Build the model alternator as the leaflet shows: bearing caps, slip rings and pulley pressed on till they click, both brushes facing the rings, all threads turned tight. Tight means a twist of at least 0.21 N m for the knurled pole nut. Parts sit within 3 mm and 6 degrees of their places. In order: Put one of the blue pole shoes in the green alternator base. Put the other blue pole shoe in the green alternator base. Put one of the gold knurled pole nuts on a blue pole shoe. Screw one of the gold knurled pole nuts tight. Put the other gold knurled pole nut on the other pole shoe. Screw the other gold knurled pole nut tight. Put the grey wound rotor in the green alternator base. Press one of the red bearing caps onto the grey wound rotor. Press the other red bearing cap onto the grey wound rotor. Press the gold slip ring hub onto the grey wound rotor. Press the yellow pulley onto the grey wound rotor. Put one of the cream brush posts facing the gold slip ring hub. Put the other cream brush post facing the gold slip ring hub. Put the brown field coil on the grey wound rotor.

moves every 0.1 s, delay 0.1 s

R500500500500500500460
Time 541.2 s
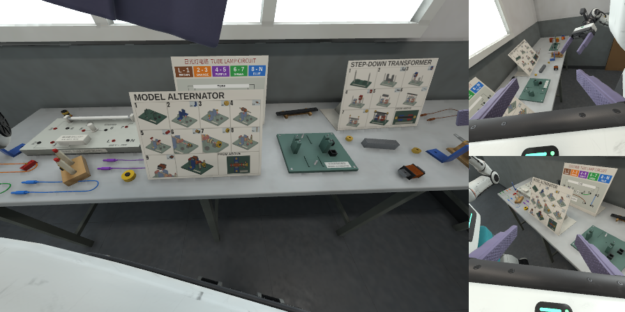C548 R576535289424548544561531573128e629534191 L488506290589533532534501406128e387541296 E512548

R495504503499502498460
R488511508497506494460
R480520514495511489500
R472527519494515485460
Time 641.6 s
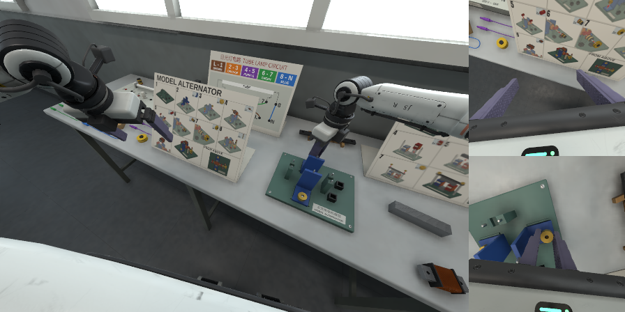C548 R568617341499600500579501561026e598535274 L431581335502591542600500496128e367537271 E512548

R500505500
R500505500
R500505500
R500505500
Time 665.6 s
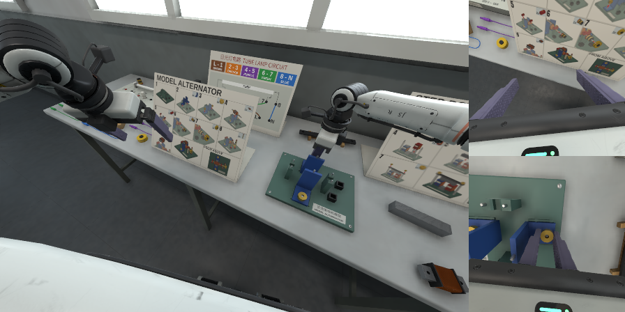C548 R568620341500600500562500578026e598537274 L431581335502591542600500496128e367537271 E512548

R499500502500551501500
R499500502500552501500e498494501
R499500502500552500500
R500500502500551500500
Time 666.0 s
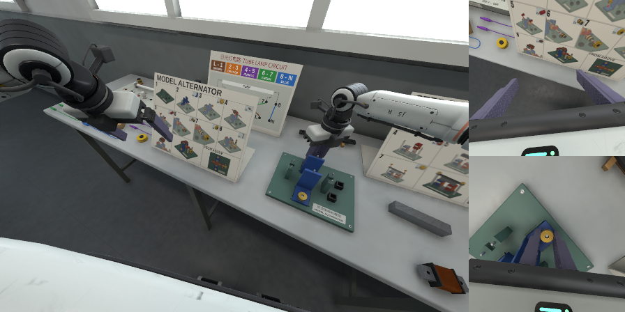C548 R568620341500600500599500513026e598536274 L431581335502591542600500496128e367537271 E512548

R500500502500551500500
R500500502500551500500
R500500502500551500500
R500500502500551500500
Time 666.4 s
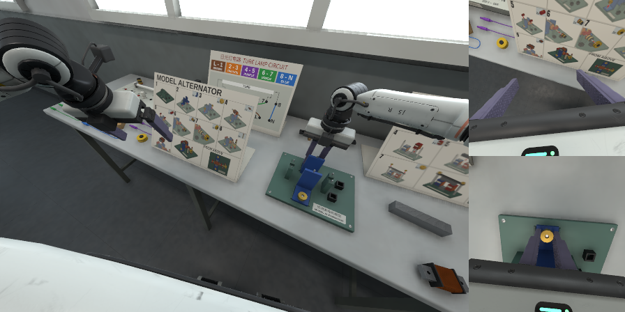C548 R568620341499600499581500441026e598535274 L431581335502591542600500496128e367537271 E512548

R501500502500551500500
R501500502500548500500
R501500501500540500500
R501500501500534500500
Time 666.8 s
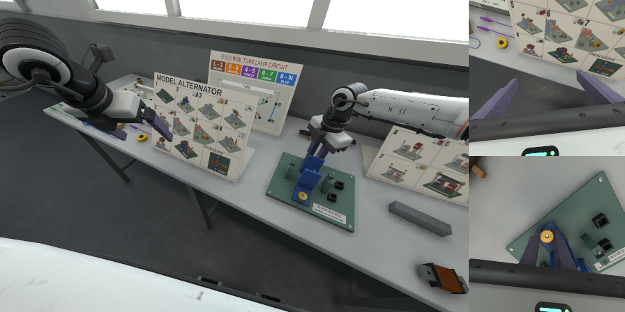C548 R568620341499600500519500402026e597534274 L431581335502591542600500496128e367537271 E512548

R501500501500531500500
R501500501500530500500
R501500501500531500500
R501500501500527500500
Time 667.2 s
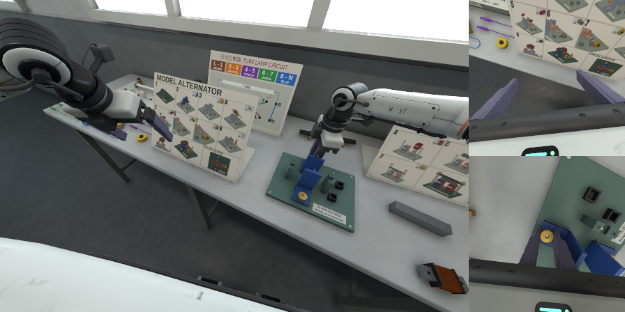C548 R568620341499600500472500404026e597534274 L431581335502591542600500496128e367537271 E512548

R500500501500515500500
hold
hold
R500500501500501500511
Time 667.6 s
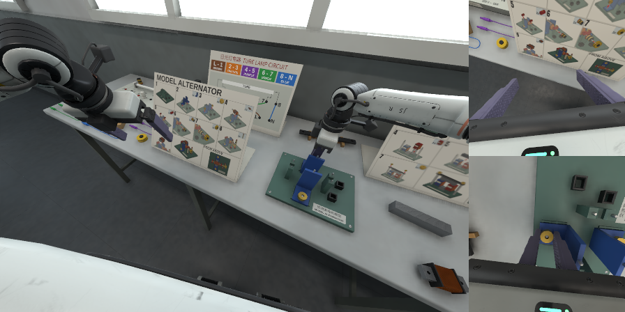C548 R568620341499600500450499413027e597533274 L431581335502591542600500496128e367537271 E512548

hold
hold
hold
hold
hold
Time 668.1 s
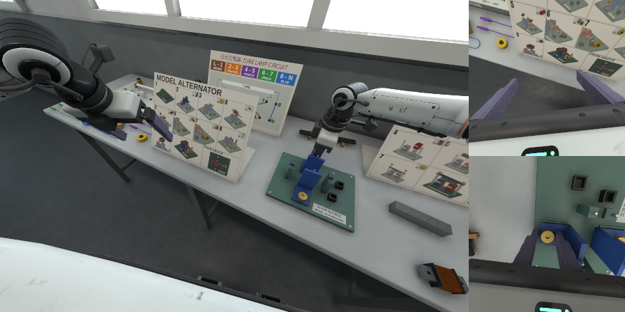C548 R568620341499600500450499414038e597533274 L431581335502591542600500496128e367537271 E512548

R499496500
R500485500e499488500
R500475500e501483497
R500471499e502484496
R500476499e502489496
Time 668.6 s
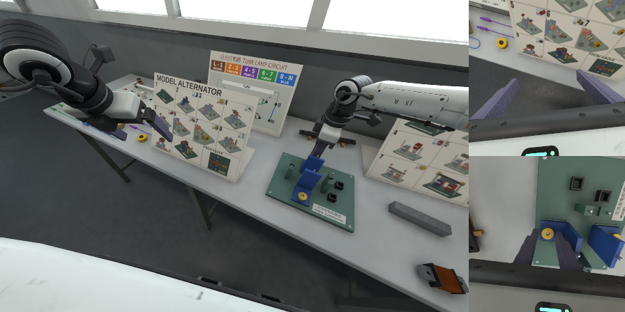C548 R568615341499600500450499414038e597530274 L431581335502591542600500496128e367537271 E512548

R501487500
hold
R500500500
hold
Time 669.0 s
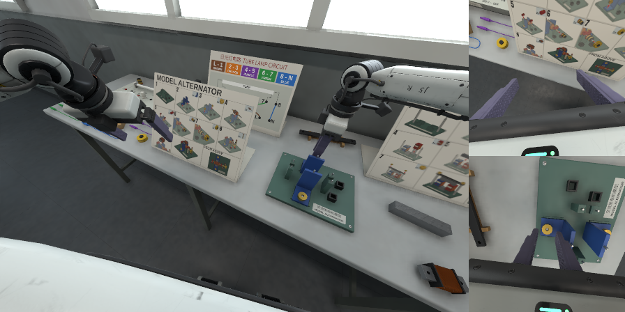C548 R568608341499600500450499414038e598527273 L431581335502591541600500496128e367537271 E512548

R500495500501498499520
R500484501505494498500
R502471501508489498500
R506458500511482496500
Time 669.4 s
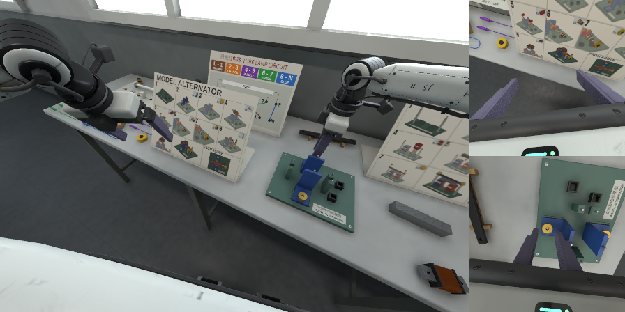C549 R568605341500600503453503412046e599525272 L431581335502591541600500496128e367537270 E512548

R512455495512477494500
R522462484510475492500
R533475474506474490500
R541487467503474488500
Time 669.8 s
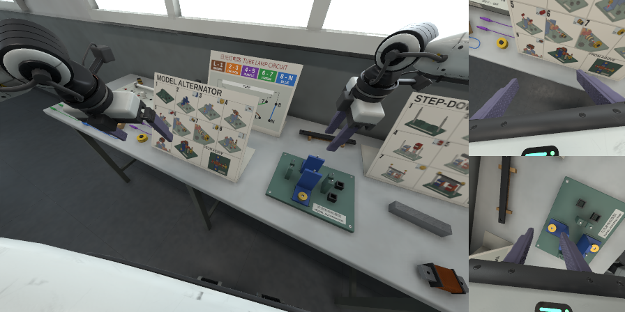C548 R574587338505598520484521404058e609516260 L431581335502591541600500496128e367537271 E512548

R545495462501474487500
R547498461500475486500
R547499461500476486500e525510448
R547500460498476487500e521514447
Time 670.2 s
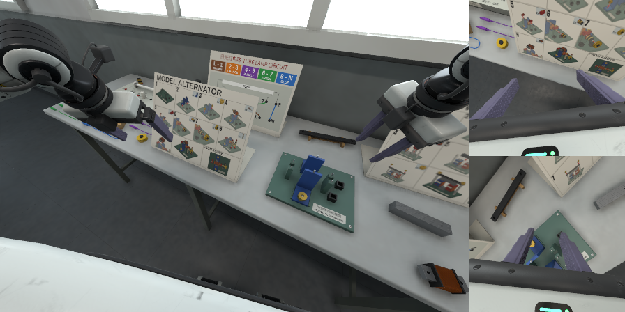C548 R593583322514595528527524407058e622518240 L431581335502591541600500496128e367537271 E512548

R546500460496476487500e517519447
R546500460494476487500
R546499460492476488500
R547499459490476488500
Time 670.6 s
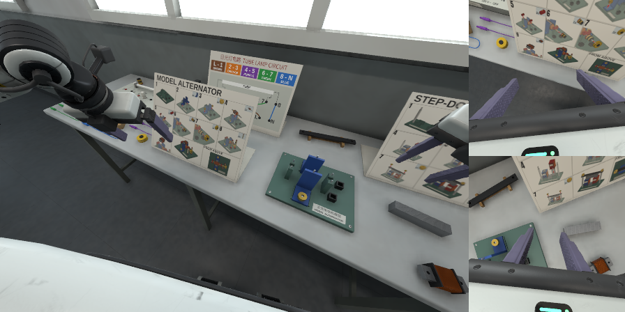C548 R613583305521592532563512423058e630526216 L431581335502591541600500496128e367537270 E512548

R547499458489476488500
R547498458488476488500
R547498458487476488500
R547498458487476489500
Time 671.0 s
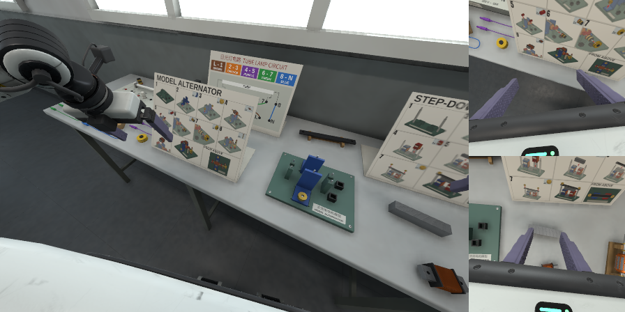C548 R633583287526593527587490451058e630538198 L431581335502591541600500496128e367537271 E512548

R546499459487475491500e492524474
R545500459488474493500
R544501460488473496500
R542503460488472499500
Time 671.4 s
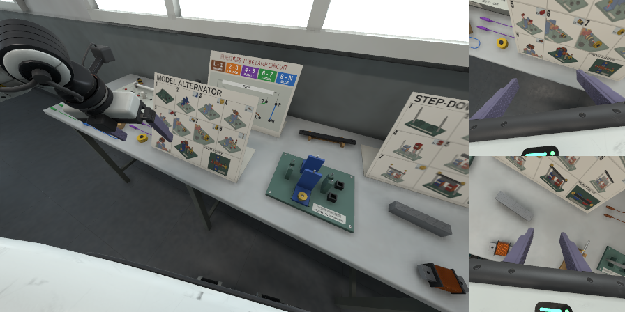C548 R652582269530593522595472490058e627548186 L431581335502591541600500496128e367537271 E512548

R539503462489472501500
R538504463489472503500e499501498
R536504464489472505500e503496506
R536504465489472506500e506490512
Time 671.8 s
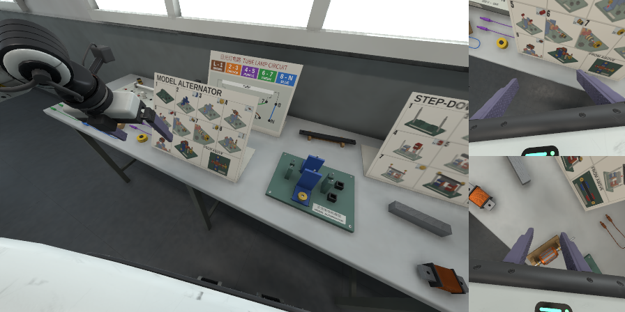C548 R670584252519597517591475535058e625551181 L431581335502591542600500496128e367537271 E512548

R536504465490472505500
R535503465490473505500
R532502468490476504500
R526502476492480503500
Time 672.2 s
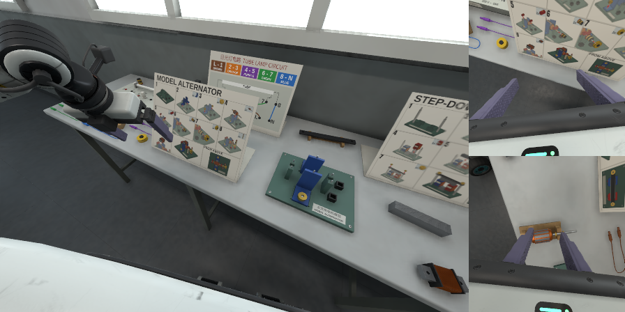C548 R685586236504600508569491571058e628546187 L431581335502591542600500496128e367537271 E512548

R518501484494486502500
R510500492
hold
R501499501
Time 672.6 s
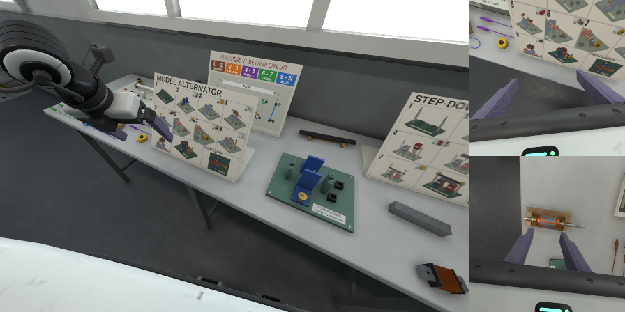C548 R693587228499600501553500585058e630540194 L431582335502591542600500496128e367537270 E512548

hold
hold
R500509501
R500519501
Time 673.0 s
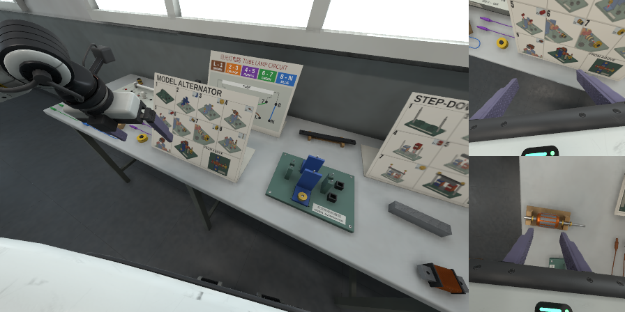C548 R693587228500600500553500585058e630540194 L431581335502591541600500496128e367537271 E512548

R500528501500499500500
R500531502
R500528501
R500522501
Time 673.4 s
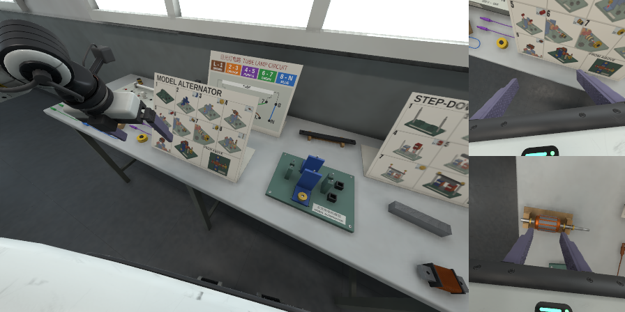C548 R693597229500600500552500585058e629541192 L431581335502591542600500496128e367537271 E512548

R500512500
R500504500
hold
hold
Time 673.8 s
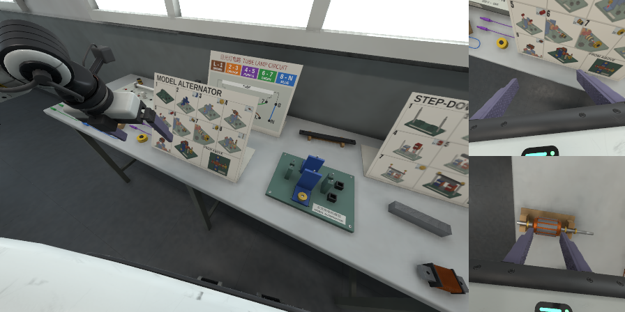C548 R693603229500600500552500585058e629542191 L431581335502591542600500496128e367537271 E512548

R499507501500501500500
R497514501
R498515501
R499511500
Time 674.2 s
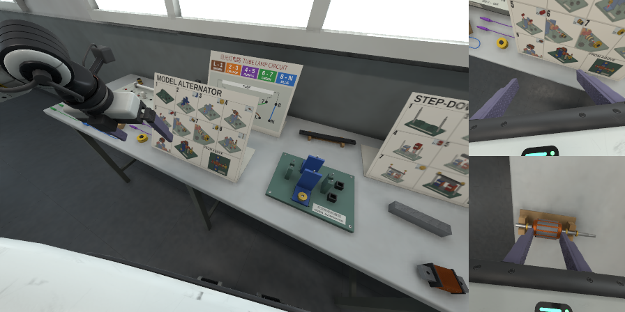C548 R692607229500600500553500585058e629542190 L431581335502591541600500496128e367537271 E512548

R500506501
R500502500
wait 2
R500500500
R500502500
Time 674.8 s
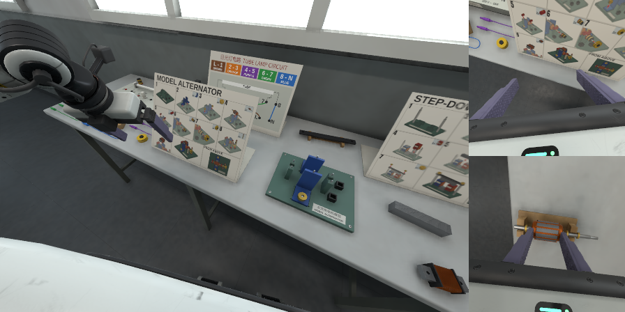C548 R692610229500600500553500585058e629543190 L431581335502591542600500496128e367537271 E512548

R500503500
R500503500
R500503500e499503500
R500503500e500505501
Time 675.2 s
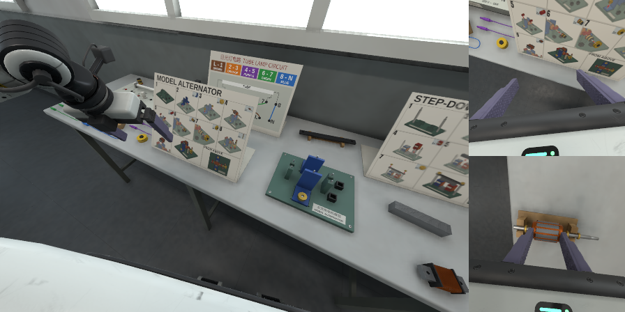C548 R692611229500600500553500585058e629543190 L431581335502591542600500496128e367537271 E512548

R500504500e500504500
R500501500
hold
hold
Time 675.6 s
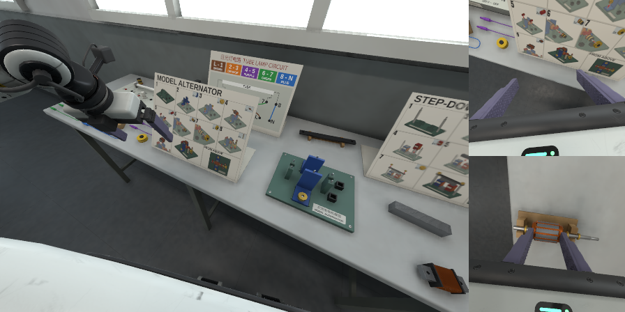C548 R692611230500600500553500585058e629544190 L431582335502591542600500496128e367537271 E512548

hold
hold
hold
R501501500500500500472
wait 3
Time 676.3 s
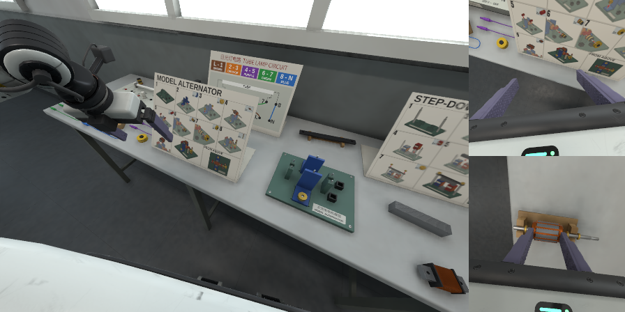C548 R692611230500600500553500585058e629544190 L431581335502591542600500496128e367537271 E512548

hold
hold
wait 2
R500488500
R500473500500501500500
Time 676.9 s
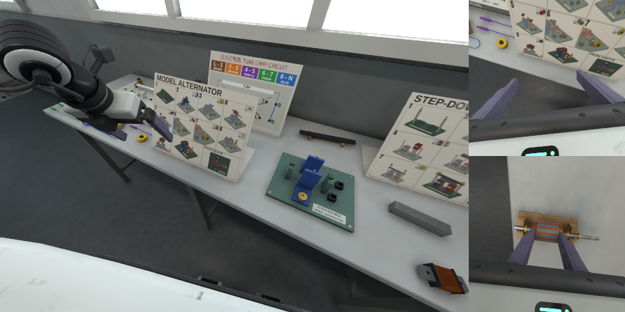C548 R692611230500600500553500585050e629544190 L431581335502591542600500496128e367537271 E512548

R500456502501503499500
R498444502501505499500
R496442503500508500500
R492447506500510500500
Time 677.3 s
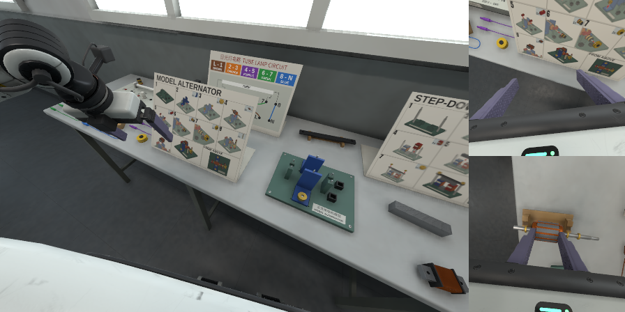C548 R692595229500600500557500582050e629542191 L431581335501591542600500496128e366537271 E512548

R482459514500511499500
R473471520500511499500
R466481524500511500500
R462489527501511501500
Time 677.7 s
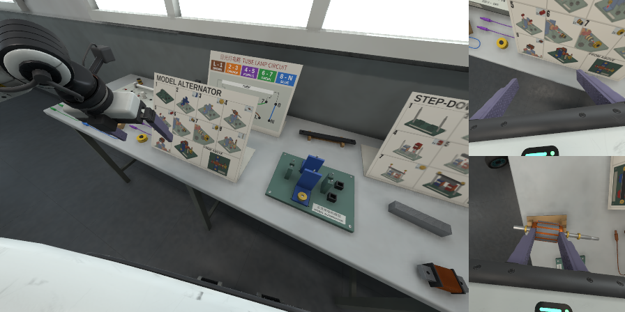C548 R687579233501600500568500573050e629540193 L431581335501591542600500496128e366537271 E512548

R460494529501511501500
R458496530500511500500
R456496531500511500500
R455496532501511501500
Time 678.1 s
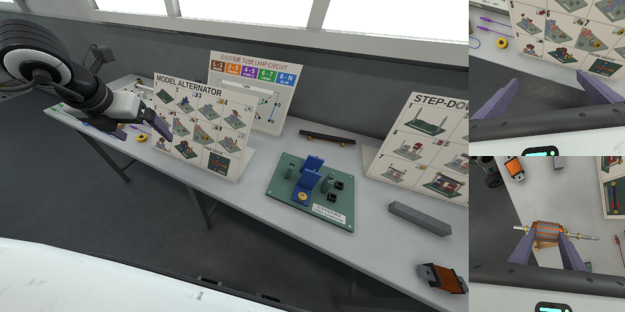C548 R668576246501600499581500559050e629540191 L431581335501591541600500496128e366537271 E512548

R456497532501511501500
R456497532500511500500
R455497532500512500500
R455496532501512500500
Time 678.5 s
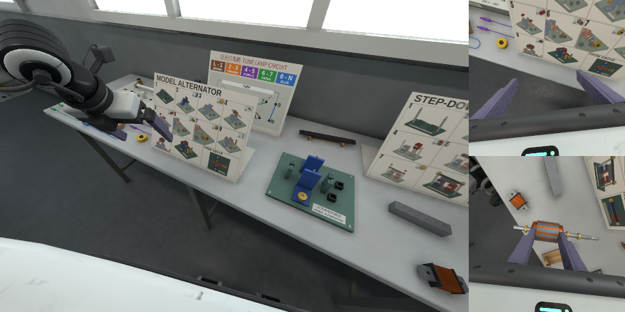C548 R650576260500600499589500545050e630538194 L431581335501591541600500496128e366537271 E512548

R456496531501511501500
R456497531501511501500
R456497532500512500500
R456497532500512500500
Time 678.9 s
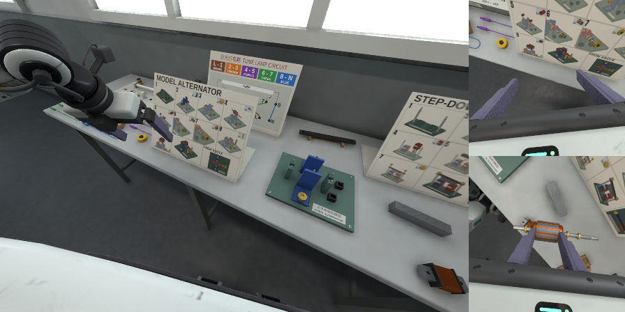C548 R631576273500600500596500528050e631535203 L431581335501591541600500496128e366537271 E512548

R456496532501512500500
R456497530501511500500
R456497531501511500500
R456497531500512501500
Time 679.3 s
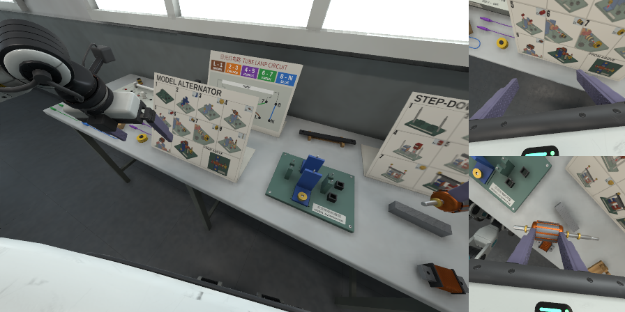C549 R612576287500600500599500511050e630531218 L431581335501591541600500496128e367537271 E512548

R457497531500512501500
R457497530501511500500e487488538
R457497530501511500500e484487538
R457496530501511500500e481489539
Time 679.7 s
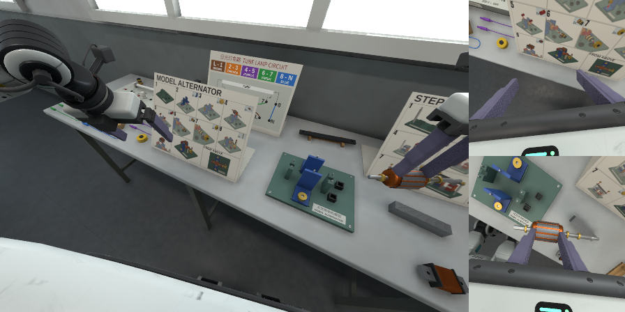C549 R593576300500600499600500493050e626526236 L431581335501591541600500496128e367537270 E512548

R457497530501511500500e477490540
R457497530501511500500e474491539
R457498530500512500500e472493537
R457500530500514500500e469494536
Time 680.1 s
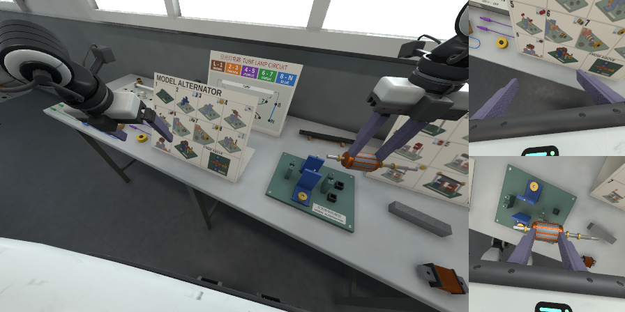C549 R575576314500600500597500476050e616522253 L431581335501591541600500496128e367537270 E512548

R465507525501514500500e474498528
R480519514501512500500e488506514
R494525505501509500500e498510505
R500523501e502510501
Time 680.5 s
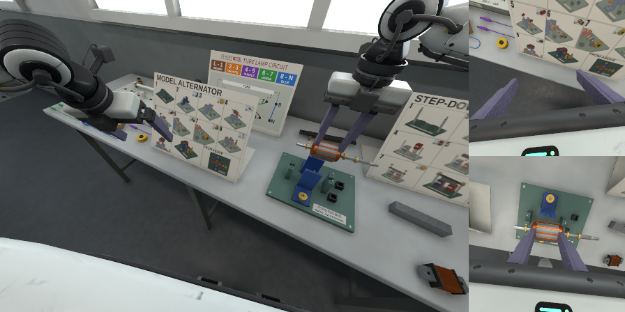C549 R560581324500600500590500457050e606522265 L431581335502591541600500496128e367537270 E512548

R501514500500501500500e502507500
R500505499e501501499
hold
hold
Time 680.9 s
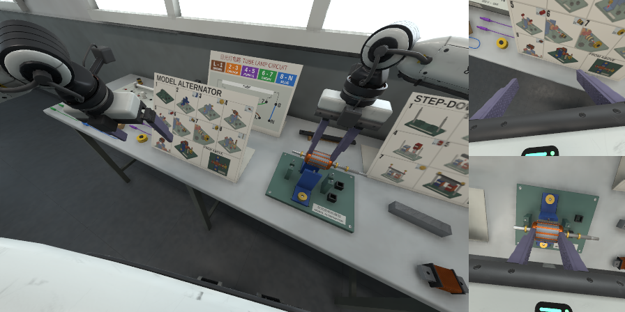C549 R560589324500600500589500454050e606526265 L431582335502591541600500496128e367537270 E512548

hold
hold
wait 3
R498505498
R497513497
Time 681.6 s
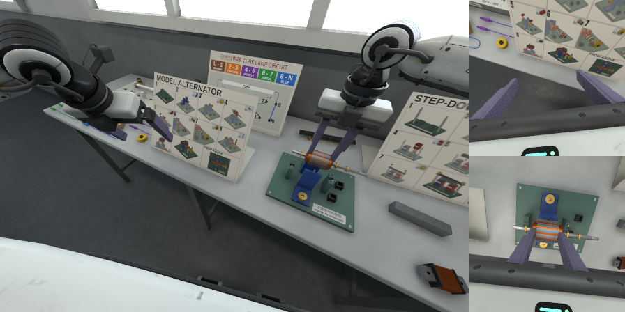C549 R560589324500600500589500454050e606525265 L431581335502591541600500496128e367537270 E512548

R498517497
R500515498
R500509499
hold
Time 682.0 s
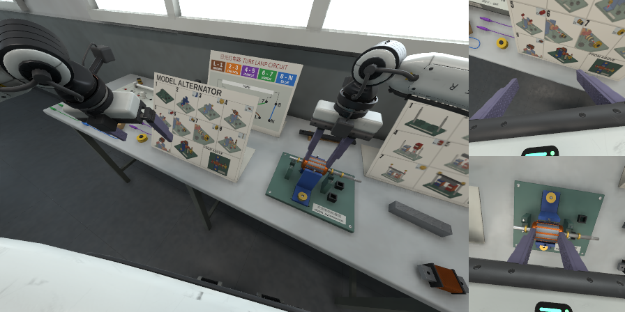C549 R559596323500600500589500454050e607529265 L431581335502591541600500496128e367537270 E512548

hold
hold
hold
R500496500500499501500
R500497500
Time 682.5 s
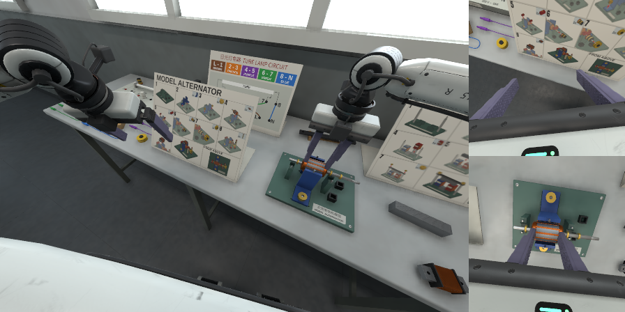C549 R559598323500600500589500454050e607529265 L431581335502591541600500496128e367537270 E512548

R500499500
R499501500
R499502500
R500502500
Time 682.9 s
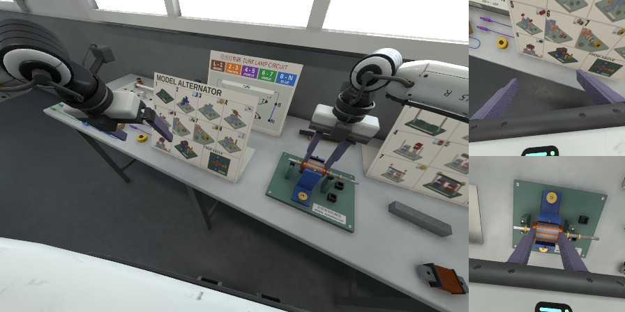C549 R559599323499600500589501455050e607530265 L431581335502591541600500496128e367537270 E512548

R500502500
R500502499
R500502499
R500502500
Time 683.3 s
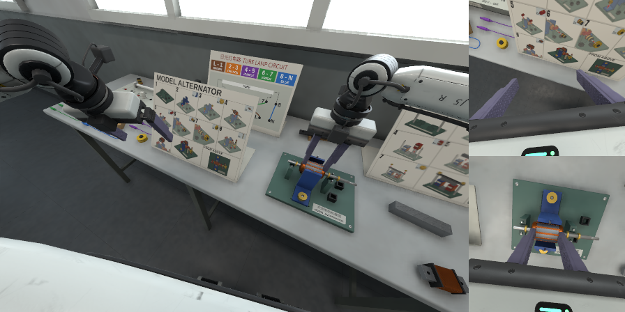C549 R559601323499600500589501455050e607531265 L431581335502591541600500496128e367537270 E512548

R500502500
R499502500
R499502500
R499502500
